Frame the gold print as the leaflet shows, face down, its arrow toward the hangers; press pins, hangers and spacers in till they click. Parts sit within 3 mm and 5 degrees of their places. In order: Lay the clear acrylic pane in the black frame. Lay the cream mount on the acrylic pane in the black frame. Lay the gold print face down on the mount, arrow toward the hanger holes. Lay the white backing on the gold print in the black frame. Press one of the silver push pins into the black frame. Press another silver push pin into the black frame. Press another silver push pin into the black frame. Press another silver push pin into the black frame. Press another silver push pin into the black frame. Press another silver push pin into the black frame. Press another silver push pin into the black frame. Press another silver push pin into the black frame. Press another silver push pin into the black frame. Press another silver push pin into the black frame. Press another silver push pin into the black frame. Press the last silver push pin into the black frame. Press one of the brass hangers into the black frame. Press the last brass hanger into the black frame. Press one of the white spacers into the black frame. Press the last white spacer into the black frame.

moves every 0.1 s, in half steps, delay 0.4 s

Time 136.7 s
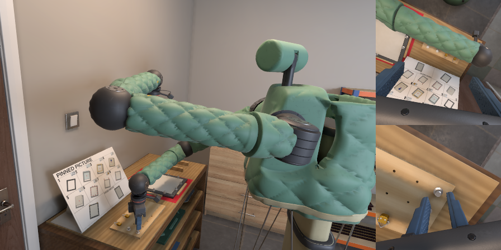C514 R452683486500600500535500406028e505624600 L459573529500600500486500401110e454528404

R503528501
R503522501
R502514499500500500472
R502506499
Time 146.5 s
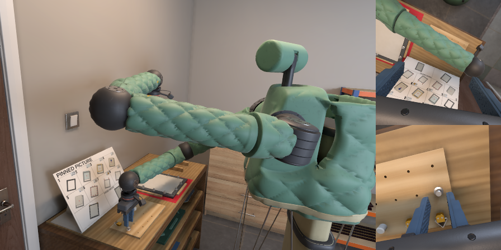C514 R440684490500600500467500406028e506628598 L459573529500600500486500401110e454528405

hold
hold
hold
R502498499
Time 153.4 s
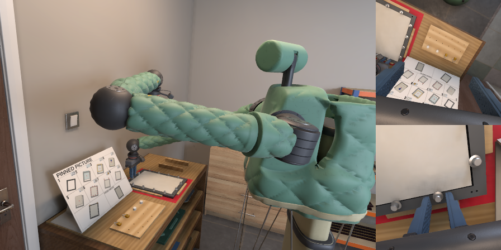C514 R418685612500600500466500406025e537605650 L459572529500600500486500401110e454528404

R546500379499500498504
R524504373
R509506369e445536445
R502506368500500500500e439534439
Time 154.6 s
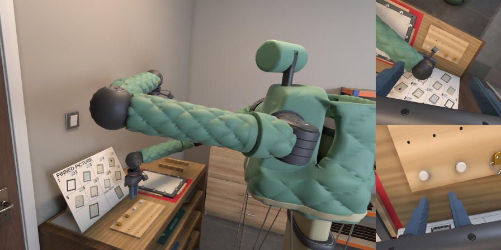C514 R434682541500600500466500406033e524617632 L459573530500600500486500401110e454528404

R503498458
R503498480
R503498492
hold
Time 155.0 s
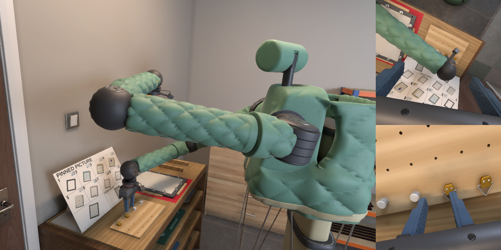C514 R434683517501600500466500406037e514622617 L459573529500600500486500401110e454528404

hold
hold
hold
R501498497503500510500
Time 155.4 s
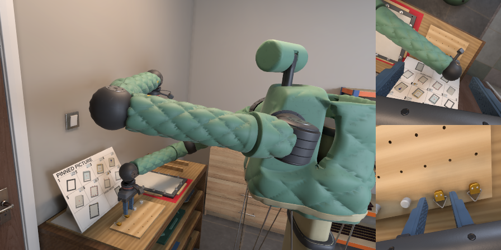C514 R435684513501600500466500406037e512624613 L459572529500600500486500401110e454528405

R500500500507500519500
R500502500511500530500
R498502501516500544500
R498504501519500549500
R496504502520500551500e506506503
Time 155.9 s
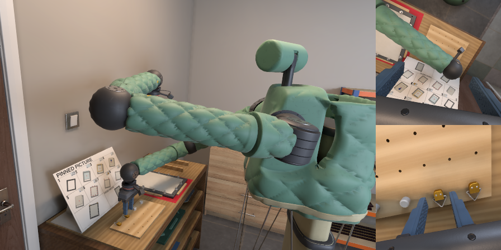C514 R434684513496600501466500406037e512624613 L459573529500600500486500401110e454528404

R496504500519500549500
R495502498516500548500
R497506499514500540500
R499508498511500530500e503512489
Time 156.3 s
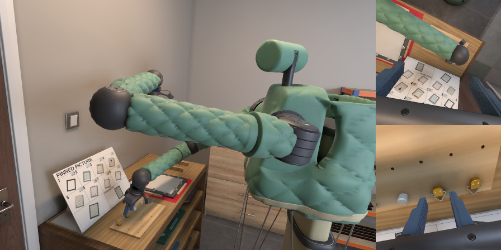C514 R433685513464592513466500406037e515625615 L459572529500600500486500401110e454528404

R501512497507500517500
R502514499503500505463
R502510499
R502502499
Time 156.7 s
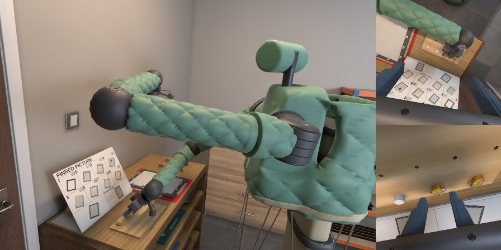C514 R432687514437574523466500406037e517628615 L459573529500600500486500401110e454528405

hold
hold
hold
R502484499
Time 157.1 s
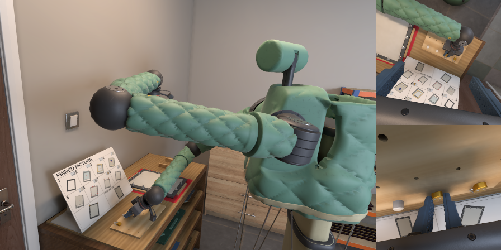C514 R432689514433570524466500406017e518629614 L459573529500600500486500401110e454528405

R503468501
R502448512e493478517
R501440533e497466533
R501456572e520464560
R502482607e543464579
R502496625e556462586
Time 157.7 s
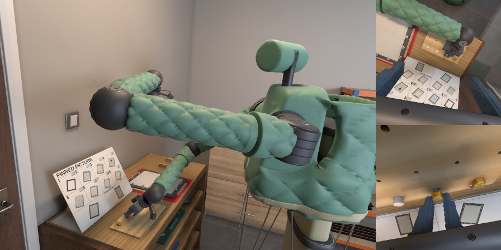C514 R432686514433571524466500406017e518628615 L459573529500600500486500401110e454528405

R503496627e558458582
R504496624e560458577
R502496625e562458572
R502496625e562456567
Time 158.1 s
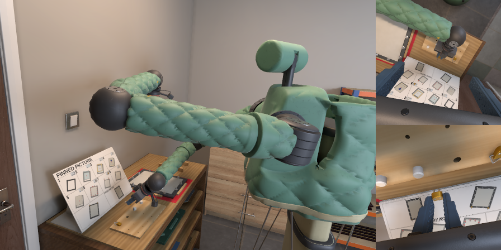C514 R432678529433570524466500406017e523621628 L459573529500600500486500401110e454528405

R500496626e561454561
R494496623e553458549
R482498613e539466536
R461502590e514478518
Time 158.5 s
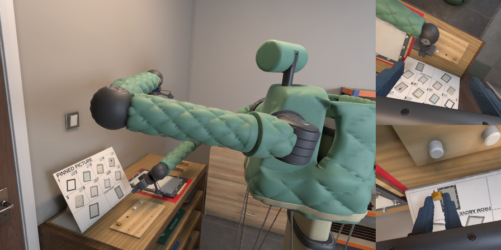C514 R432678557433571524466500406017e537611646 L459573530500600500486500401110e454528404

R439502565e485490497
R426504545e464500483
R425506530e456506476
R446502517
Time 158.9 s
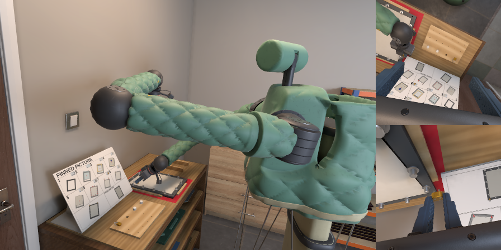C514 R430678585433570524466500406017e550601659 L459573530500600500486500401110e454528404

R469498509
R488496504
R498494501
hold
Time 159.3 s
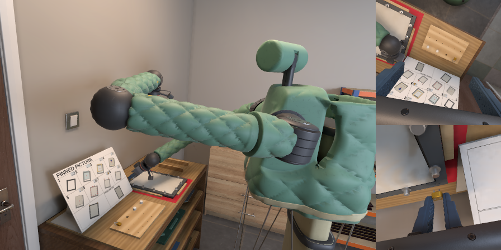C514 R415680596433571524466500406017e545599657 L459573529500600500486500401110e454529404

hold
R500498496
hold
hold
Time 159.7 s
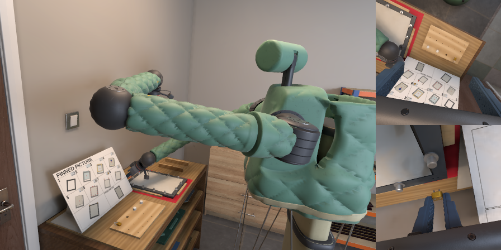C514 R410680598433570524466500406017e543600656 L459572530500600500486500401110e454528404

hold
R504506498
R504516498
R503520496
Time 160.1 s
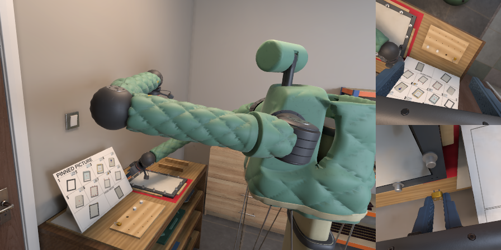C514 R410680598433571524466500406017e543600656 L459573529500600500486500401110e454528404

R503522496
R502518499
R502512499
R504506498
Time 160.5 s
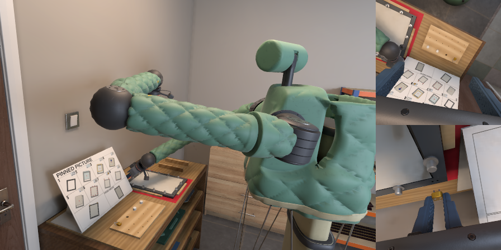C514 R410683598433571524466500406017e543601655 L459573530500600500486500401110e454528404

hold
hold
R502498499499500498512
hold
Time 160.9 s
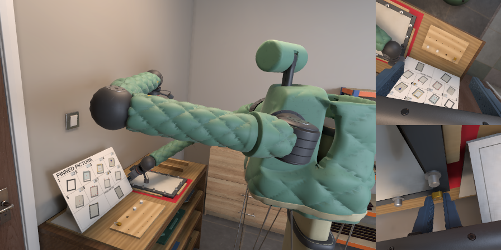C514 R410687598433570524466500406017e543603654 L459573530500600500486500401110e454528404

hold
R503496496
R501492497
R499486498
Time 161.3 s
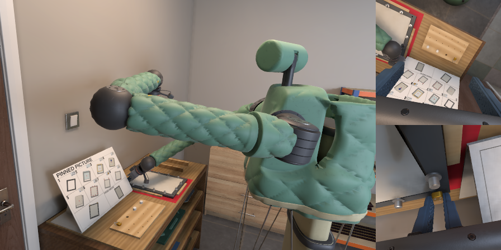C514 R410688598434571524466500406027e543604654 L459573530500600500486500401110e454528404

R497480499e487492496
R497480499
R497484499
hold
R502494499
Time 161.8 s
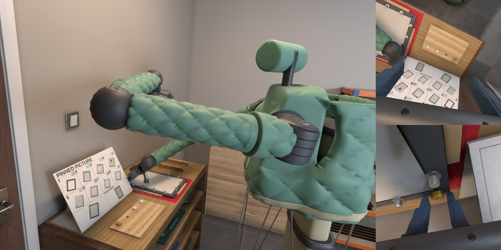C514 R410687598434571524466500406029e543603654 L459573530500600500486500401110e454528404

R504496498501500502471
hold
hold
hold
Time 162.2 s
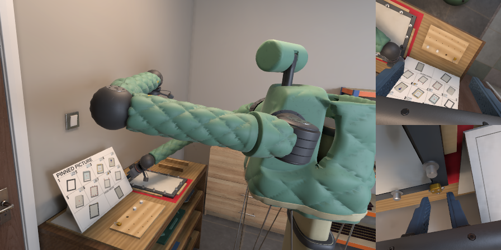C514 R409684598434571524466500406029e542601655 L459573529500600500486500401110e454528404

hold
R501502497
R501510497
R504516498
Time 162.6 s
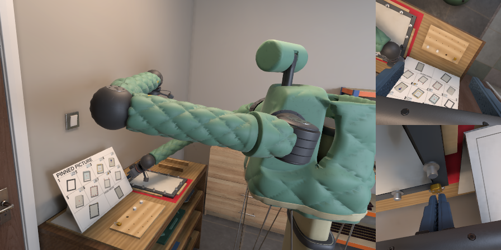C514 R409684598433570524466500406000e543602655 L459573530500600500486500401110e454528404

R504520498
R506526499
R506532499
R504532500500500496500
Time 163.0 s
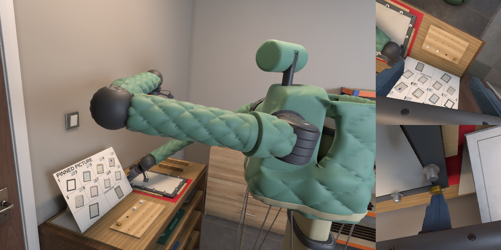C514 R409686598433570524466500406000e543602654 L459573530500600500486500401110e454528404

hold
hold
hold
R508516498
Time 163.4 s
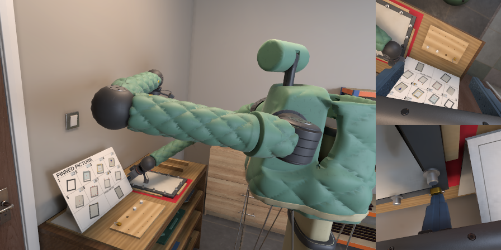C514 R409686598432569524466500406000e543604654 L460572529500600500486500401110e454528404

R514500497e491492500
R517474493
R523448488
R548442480
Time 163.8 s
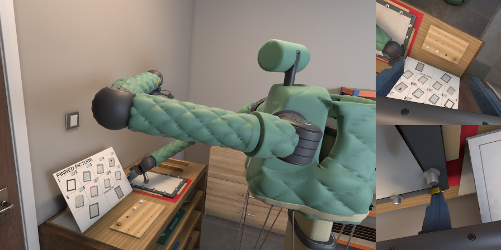C514 R409686598431569524466500406000e543604654 L459573530500600500486500401110e454529405

R571458468e522486516
R585476447497500495500e514494509
R579488423496500488510e497508495
R552502396494500480509e460522471
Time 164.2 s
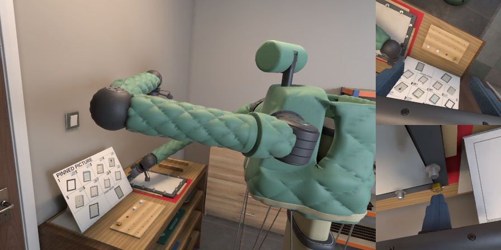C514 R412682597433571524466500406000e544601656 L458573530500600500486500401110e454529404

R513510378491500473514e423528447
R495514365489500470500e406532432
R495512361489500470512e402532420
R499510368489500470500e410530418
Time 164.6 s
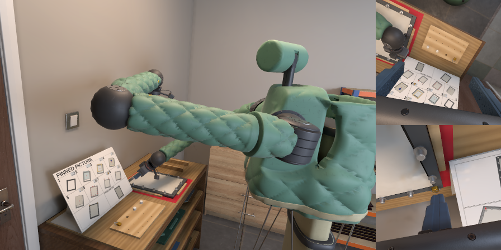C514 R429676586436574523466500406000e549599659 L460572529500600500486500401110e454528404

R500506369489500470506e415530414
R500508365489500470500e415532405
R498508366489500470506e419530400
R497508369489500470500e425530395
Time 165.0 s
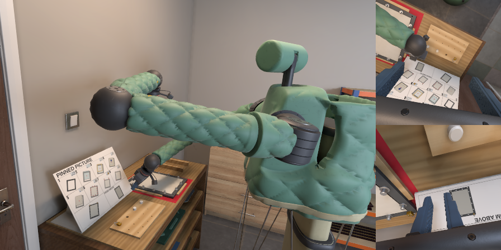C514 R430679558454587517466500406020e532605646 L458573529500600500486500401110e454529404

R497506369490500472504e431530389
R498506379491500473500e441528395
R499504394491500478500e453524405
R501502428494500485500e469516431
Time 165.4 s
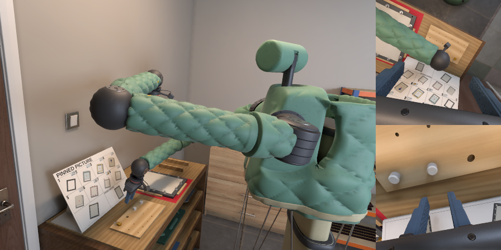C514 R430681529475596509466500406032e514611627 L459572530500600500486500401110e454528404

R501500459495500491500
R502498481
R503496494499500498503
R502498499
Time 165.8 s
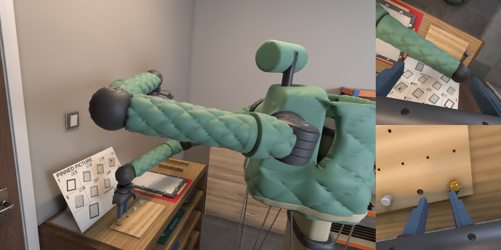C514 R429683503495600502466500406036e502616606 L459573529500600500486500401110e454528405

hold
hold
hold
hold
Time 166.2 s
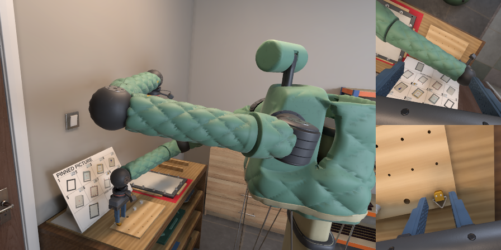C514 R429683497500600500466500406036e500617601 L459572529500600500486500401110e454528405

hold
hold
hold
R503498501
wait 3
R502504499
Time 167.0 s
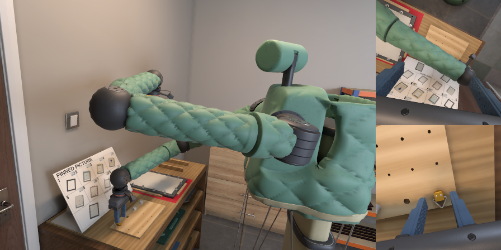C514 R429684497500600500466500406039e500617601 L459573529500600500486500401110e454528404

R502512499
R502522499
R500528500500498500500
R503524501
R503514501501500502461
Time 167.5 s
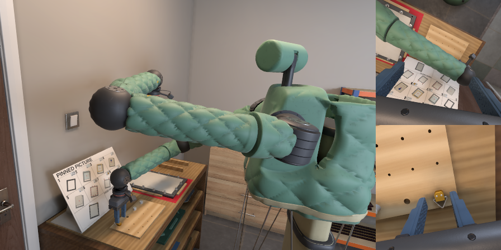C514 R429684497500600500466500406039e500618601 L459573529500600500486500401110e454528405

R502506499
hold
hold
hold
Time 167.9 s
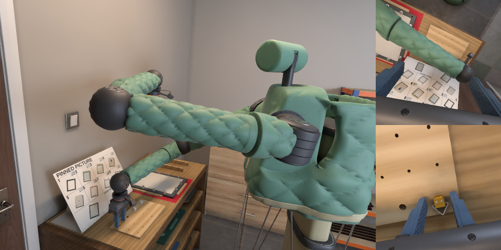C514 R429690497500600500467500406039e501620600 L459573529500600500486500401110e454528405

hold
hold
hold
R503482501
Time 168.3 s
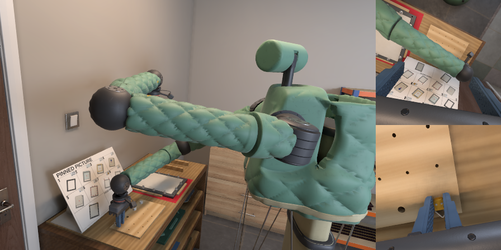C514 R429691497500600500467500406017e501621599 L459573529500600500486500401110e454528405

R502464504
R502446517e492476515
R505442536e499470532
R509460574e520478555
R511482612e540484576
R514496630e550484584
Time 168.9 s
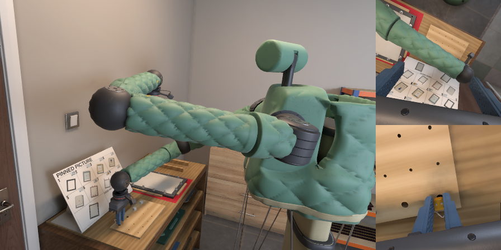C514 R429686498500600500467500406017e501619600 L459573529500600500486500401110e454528405

R514498630e551480582
R513498629e552480574
R513496629e555480571
R513496629e555478566
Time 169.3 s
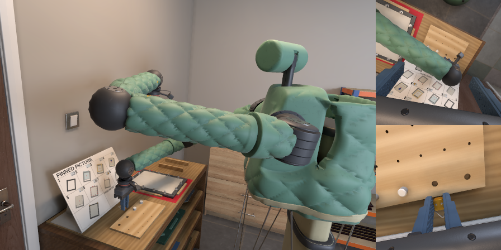C514 R430680517499600500467500406017e506614614 L459573529500600500486500401110e454528405

R513496629e555478562
R510496628e551478555
R511498630e551476550
R506500625e546480541
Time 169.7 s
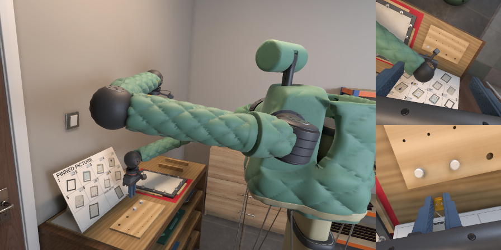C514 R432680546500600500467500406017e519608633 L459573530500600500486500401110e454528404

R502498630e542478537
R498500627e534480530
R493500625e528482524
R492500628
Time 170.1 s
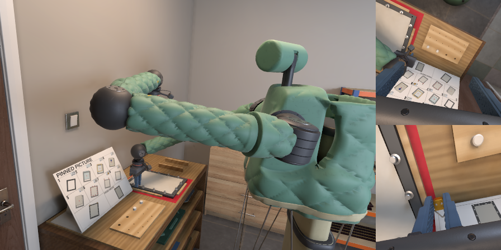C514 R434680575500600500467500406017e533602648 L459572530500600500486500401110e454528404

R492500628
R493502630
R493500630e505492506
R493500616e499492503
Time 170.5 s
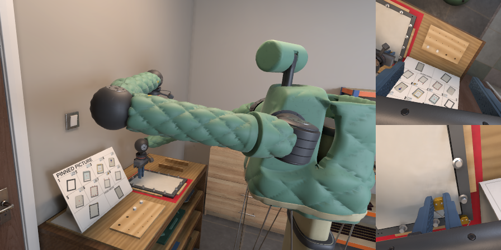C514 R433681604500600500467500406017e543596658 L459573530500600500486500401110e454528404

R494500598e492498497
R497498567
R499496537
R501496515
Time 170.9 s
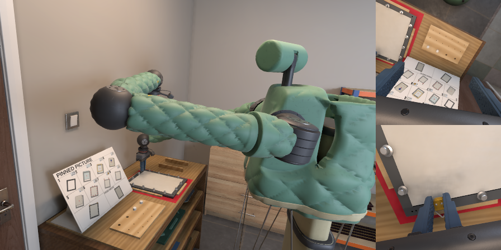C514 R431682633500600500467500406017e550593662 L459572530500600500486500401110e454528404

R503496505
R502496499
hold
hold
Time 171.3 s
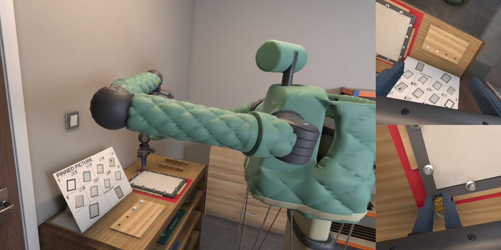C514 R430682646500600500466500406017e551591663 L459573530500600500486500401110e454528403

hold
hold
hold
R502494495
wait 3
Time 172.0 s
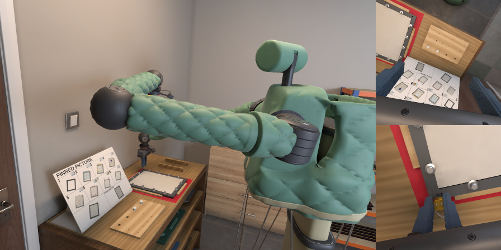C514 R430682647500600500466500406017e552591663 L459573530500600500486500401110e454528404

R502506499
R502516499
R501522497
R501522497500500500500
R502518499
